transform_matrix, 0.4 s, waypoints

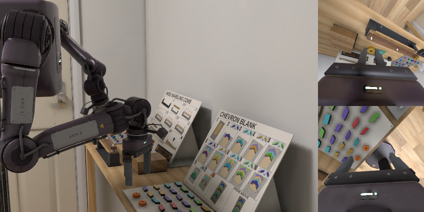R 361 -105 112, 0 0 -100, -57 -82 0, 110. L 311 361 148, 33 19 -92, -51 86 0, 23. Base. Camera 229 -1284 531, 16 97 -17, 99 -17 -1
right matrix: 0.825 -0.566 -0.001 0.361 -0.566 -0.825 -0.002 -0.105 0.000 0.003 -1.000 0.112; gripper: 0.110
left matrix: -0.795 -0.507 0.333 0.311 -0.468 0.862 0.194 0.361 -0.385 -0.002 -0.923 0.148; gripper: 0.023
base: 0.000 0.000 0.000

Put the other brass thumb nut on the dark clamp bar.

right matrix: 0.833 -0.553 -0.006 0.361 -0.553 -0.833 0.000 -0.104 -0.005 0.003 -1.000 0.112
left matrix: -0.795 -0.506 0.334 0.311 -0.468 0.862 0.193 0.361 -0.385 -0.002 -0.923 0.146; gripper: 0.000
